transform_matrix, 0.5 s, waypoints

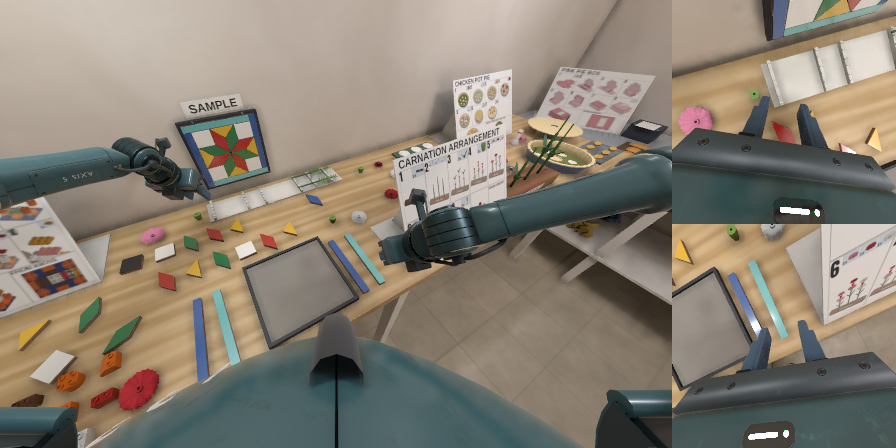R 419 -128 120, 48 13 -87, 26 -97 0, 39. L 628 402 119, 50 0 -87, 0 -100 0, 39. Base. Head 0 46. Camera 110 1 533, 70 0 -72, 0 -100 0
right matrix: 0.837 0.260 0.482 0.419 0.226 -0.966 0.128 -0.128 0.499 0.002 -0.867 0.120; gripper: 0.039
left matrix: 0.867 0.003 0.499 0.628 0.002 -1.000 0.002 0.402 0.499 -0.001 -0.867 0.119; gripper: 0.039
base: 0.000 0.000 0.000
head: 0.002 0.801

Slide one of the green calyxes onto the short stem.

right matrix: 0.837 0.260 0.482 0.419 0.226 -0.966 0.129 -0.129 0.499 0.001 -0.867 0.120
left matrix: 0.867 0.003 0.498 0.628 0.002 -1.000 0.003 0.401 0.498 -0.002 -0.867 0.119
base: -0.008 0.015 0.007
